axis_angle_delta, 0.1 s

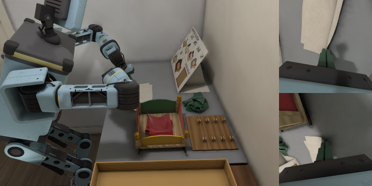R 437 -35 788, 40 -9 -91, -89 20 -41, 2. L 484 185 788, 39 -9 -92, -90 20 -40, 2. Base. Camera 351 -964 1527, 12 81 -58, 98 -20 -7

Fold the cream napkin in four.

right position: 0.0 0.0 0.0; gripper: 2.4
left position: 0.0 0.0 0.0; rotation: -0.06 -0.99 -0.11 0.1; gripper: 2.4
